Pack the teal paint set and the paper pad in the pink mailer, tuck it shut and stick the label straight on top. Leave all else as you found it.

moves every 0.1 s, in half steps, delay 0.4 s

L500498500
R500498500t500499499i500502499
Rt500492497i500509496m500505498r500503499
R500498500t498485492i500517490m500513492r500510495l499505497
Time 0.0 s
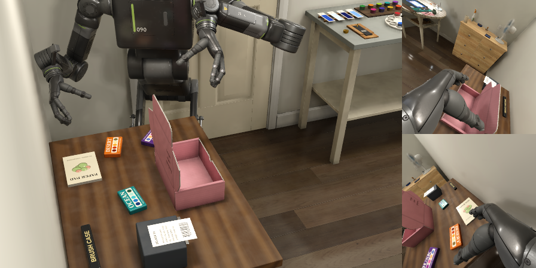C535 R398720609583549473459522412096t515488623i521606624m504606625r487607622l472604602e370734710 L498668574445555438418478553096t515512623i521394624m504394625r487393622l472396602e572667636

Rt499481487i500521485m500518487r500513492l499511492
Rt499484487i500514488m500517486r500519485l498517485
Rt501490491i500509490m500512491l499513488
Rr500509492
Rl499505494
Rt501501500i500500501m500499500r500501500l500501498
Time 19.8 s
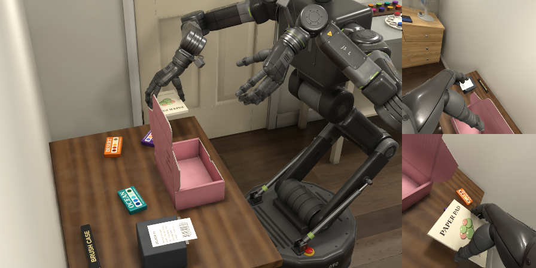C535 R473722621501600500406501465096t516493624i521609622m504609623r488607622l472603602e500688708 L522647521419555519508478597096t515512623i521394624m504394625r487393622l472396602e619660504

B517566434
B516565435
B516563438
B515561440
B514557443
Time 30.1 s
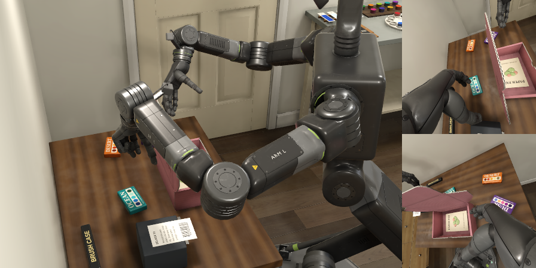C535 R487703594545543422422561489096t515486623i521607623m504607624r488608621l472602603e555696658 L463700514527595488558474423075t515498625i523408626m506408625r490460566l479461559e514671447

R500476531480508499500 L491544513516566512500e492520525
L489542513520566514500e493518523
L489542513521566517500
R503498499 L488542512524564519500
R503496499500500500500 L488540512525562521500
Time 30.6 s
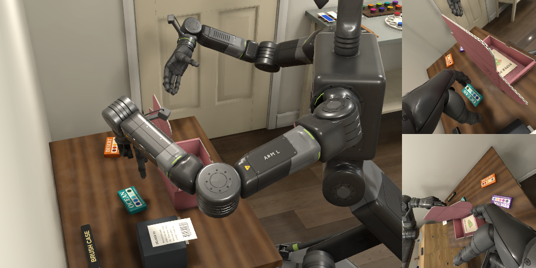C535 R485691613532505405424561478096t515486623i521607623m504607624r488608621l472602603e564699662 L461713518511598483504483402075t515498625i523408626m506408625r490460566l479461559e511678455

L486538511527560522500
L486538511529556523500
L486536511530554526500
L485536508531552528500
L485532508532550529500
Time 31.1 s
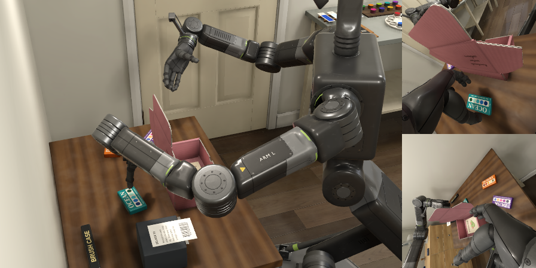C535 R485690614531503405424561477096t515486623i521607623m504607624r488608621l472602603e564699662 L457723522493600499457496410075t515498625i523408626m506408625r490460566l479461559e510683460

L488528505528542525500
L491520505522530520500
L495510502512518512500
L498504499506508505500
hold
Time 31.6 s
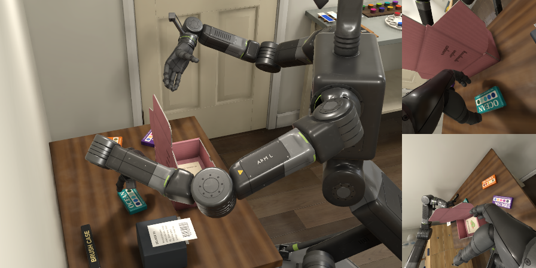C535 R485690614531503405424561477096t515486623i521607623m504607624r488608621l472602603e564699662 L452732526478593531421502438075t515498625i523408626m506408625r490460566l479461559e509689465

L503498499500500500500
hold
hold
hold
hold
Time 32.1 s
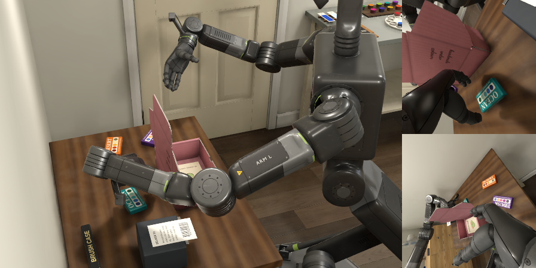C535 R485690614531503405424561477096t515486623i521607623m504607624r488608621l472602603e564699662 L451735527475586544413500451075t515498625i523408626m506408625r490460566l479461559e509690467

R502498496 L501496498
hold
L501498498
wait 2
L503506499
L501516498
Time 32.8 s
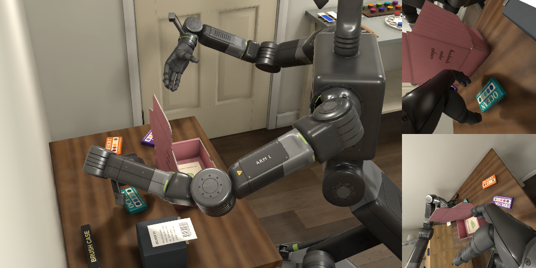C535 R485690614531503405424561477096t515486623i521607623m504607624r488608621l472602603e564699662 L451735527475587543413500451075t515498625i523408626m506408625r490460566l479461559e509690467

L501528498
L500534500
L500536500
L501534498
R503496499 L501528498
L503520499
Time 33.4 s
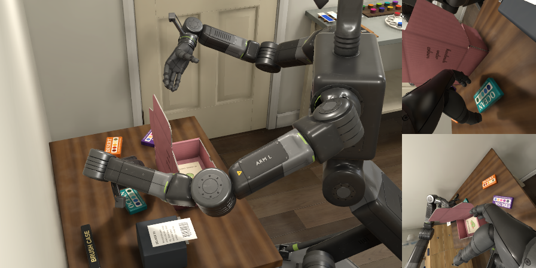C535 R485690614531503405424561477096t515486623i521607623m504607624r488608621l472602603e564699662 L450738526476587544413500451075t515498625i523408626m506408625r490460566l479461559e509691468

L503512499
L503510499
L501508498
L501506498
hold
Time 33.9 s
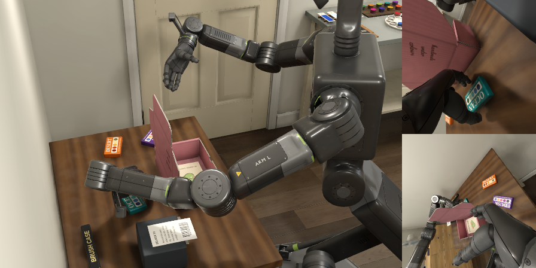C535 R485690614531503405424561477096t515486623i521607623m504607624r488608621l472602603e564699662 L450746527476587544413500451075t515498625i523408626m506408625r490460566l479461559e510694471

L502500501
hold
L503498499
hold
hold
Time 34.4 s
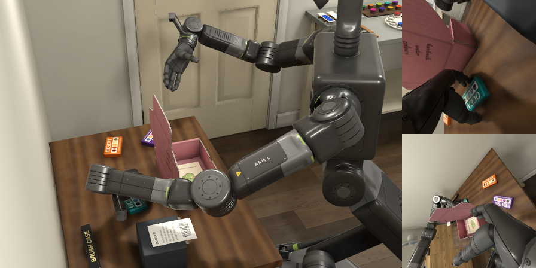C535 R485690614531503405424561477096t515486623i521607623m504607624r488608621l472602603e564699662 L450748526475587543413500451075t515498625i523408626m506408625r490460566l479461559e510695472

Lt500496500i500504500m500505500
hold
Lm500505500
Lt500497500i500504500m500505500
Lt500497500m500505500
Lt500497500i500504500m500505500
Lt500497500i500504500m500505500
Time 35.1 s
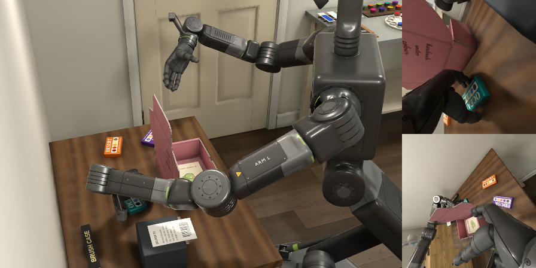C535 R485690614531503405424561477096t515486623i521607623m504607624r488608621l472602603e564699662 L450748526476587543413500451069t515495625i523411626m506412625r490460566l479461559e510695472

Lt500496500i501504500m500505500
Li501504500m500505500
Lt500496500i500504500m500505500
Lt500501500i500505500m500500499
Li500505500m500499500
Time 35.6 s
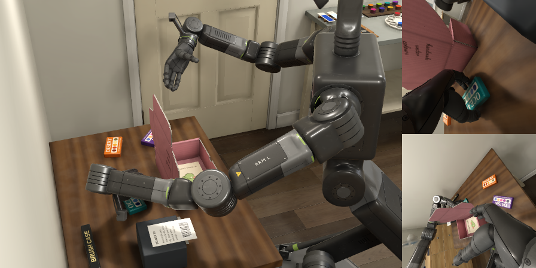C535 R485690614531503405424561477096t515486623i521607623m504607624r488608621l472602603e564699662 L450748526476587543413500451058t515491625i523416626m506420625r490460566l479461559e510695472

Li500505500
Li500505500
Li500506500
Lt500496500i500502500m500502500r500500499
Lt500488499i500504499m500506498r500500497l500500498
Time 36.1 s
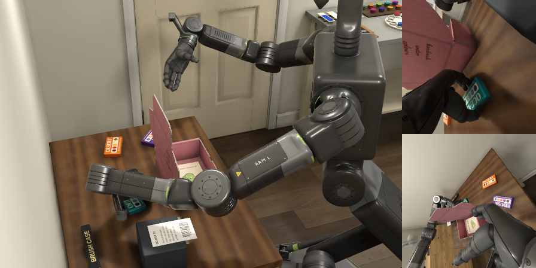C535 R485690614531503405424561477096t515486623i521607623m504607624r488608621l472602603e564699662 L450748526476587544413500451055t515491625i523421626m506421625r490460566l479461559e510695472

Lt501481498i500507499m500509498l500500497
Lt501481498i500509498m500508498r500500497
Lt501480497i499512498m500510498r500500497l500500497
hold
Lr500500497l501499498
Lr499500497l501499498
hold
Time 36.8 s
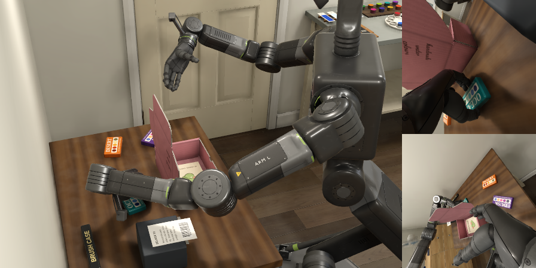C535 R485690614531503405424561477096t515486623i521607623m504607624r488608621l472602603e564699662 L450748527476587544413500451050t515489624i524424625m507423625r491460563l479461557e510695472

L501496498r500499497l500500498
L501494498e497492496
Re500494504 L500490500
L502484501r499499499l500499499
L503478499
L503472499
L501464498r500499499l500499499
L502458501
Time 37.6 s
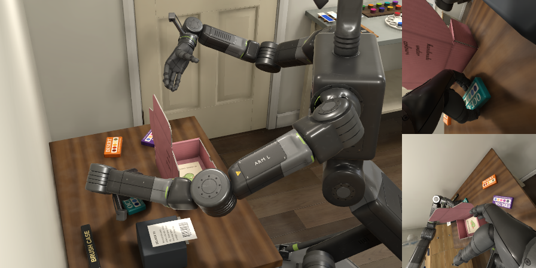C535 R485690614531503405424561477096t515486623i521607623m504607624r488608621l472602603e564699663 L450748526476587543413500451050t515489624i523424625m507424625r490459557l479460552e510694471

L503460499
L503468499
L501482498
hold
hold
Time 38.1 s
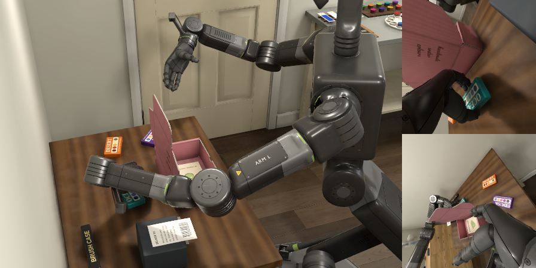C535 R485690614531503405424561477096t515486623i521607623m504607624r488608621l472602603e564699663 L450740527475587543413500451050t515489624i523424625m507424625r490458556l478458551e509691468

hold
L503492495500496500500
L499484488500490500500
L495474478500482500500
L492464467502474501500
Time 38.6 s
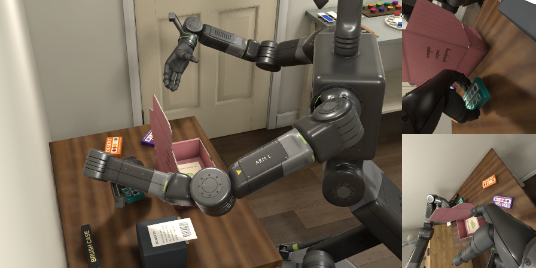C535 R485690614531503405424561477096t515486623i521607623m504607624r488608621l472602603e564699663 L450737526475587543413500451050t515489624i523424625m507424625r490458556l478458551e509691468

L492458458502468501500
L493454456500464500500
L494454453500464500500e525484441
L494452448500464500500
L493452441500468500500
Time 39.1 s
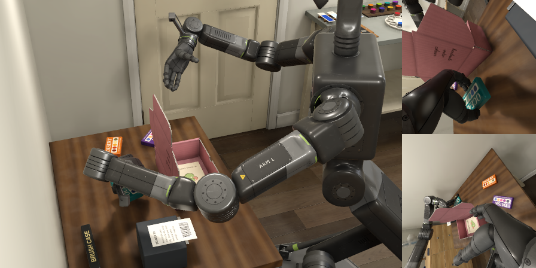C535 R485690614531503405424561477096t515486623i521607623m504607624r488608621l472602603e564699663 L449732522470587540421500439050t515489624i523424625m507424625r490458556l478458551e511690462

L493454441500472500500
L495464451500480500500
L498476463500488500500
L501488480
L501494494
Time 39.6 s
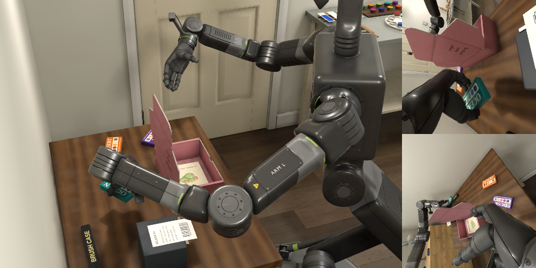C535 R485690614531503405424561477096t515486623i521607623m504607624r488608621l472602603e564699663 L446720507459587528444500417050t515489624i523424625m507424625r490458556l478458551e519686446

hold
hold
hold
R503492499 L503492499e502504505
R503476499e494492486 L503474499501500503500e503508517
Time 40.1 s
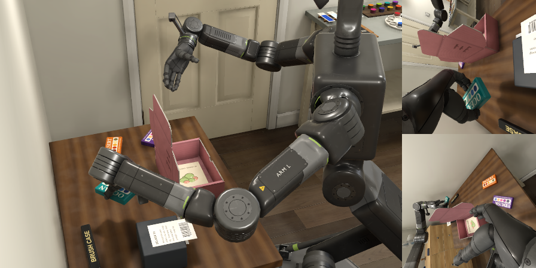C535 R485690614531503405424561477096t515486623i521607623m504607624r488608621l472602603e564699663 L445717502458587526448500414050t515489624i523424625m507424625r490458556l478458551e520685443

R504458500e492480476 L504456500e503504530
R504448500e491468473 L504446502e502494537
R502450501e492462476 L502452501e501484538
R500464500e492468476 L502466501498498499500e500484536
Re493484479 L500482500e498498530
R500496500 Le499506520
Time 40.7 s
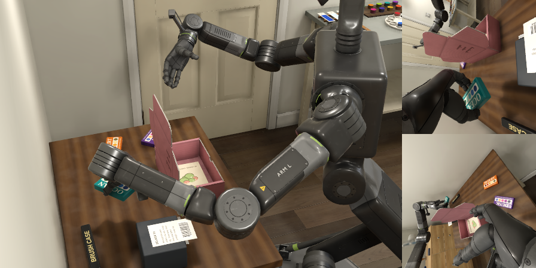C535 R485685614531503405424561477096t515486623i521607623m504607624r488608621l472602603e563697661 L445712502457586526448500415050t515489624i523424625m507424625r490458556l478458551e521686446

R502502501 L502500501
L502496501500500500500
hold
hold
L503496499 B499498502
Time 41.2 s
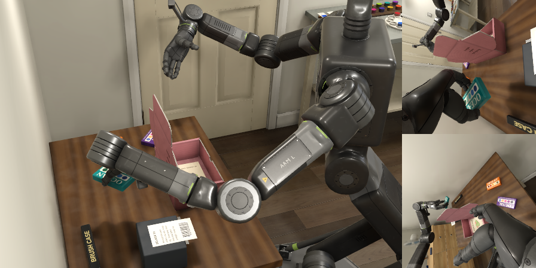C535 R485679614531503405424561477096t515486623i521607623m504607624r488608621l472602603e562691656 L445706502457587526449500414050t515489624i523424625m507424625r490458556l478458551e521684453

B497493511
B493484525
B488473539
B485465551
B482458561
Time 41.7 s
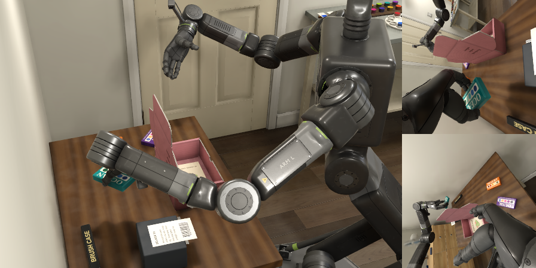C535 R485679613532503405424561477096t515486623i521607623m504607624r488608621l472602603e562691657 L446706502457587526449500414050t515489624i523424625m507424625r490458556l478458551e523684453

B481453568
B481451572
B481451572
B481453569
B482456564
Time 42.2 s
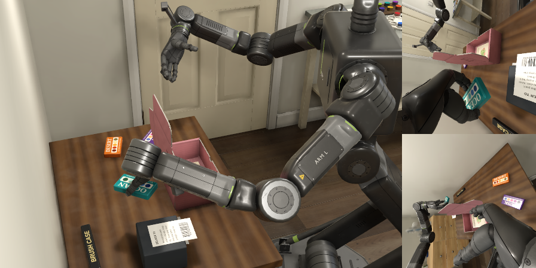C535 R485678609546503411429561465096t515486623i521607623m504607624r488608621l472602603e554691663 L464705492453586518463500407050t515489624i523424625m507424625r490458556l478458551e546684456

B485462556
B487470545
B491479531
B495489516
hold
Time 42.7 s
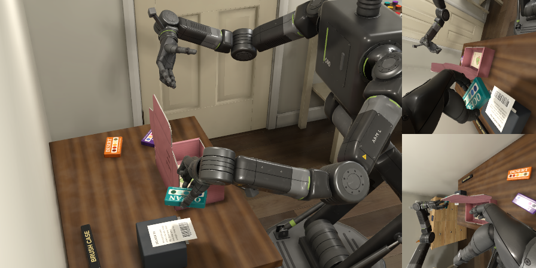C535 R486678601568503426440561448096t515486623i521607623m504607624r488608621l472602603e538691671 L496706483450587506489500401050t515489624i523424625m507424625r490458556l478458551e584684470

hold
Lt502480497i500511498r500499500
hold
hold
hold
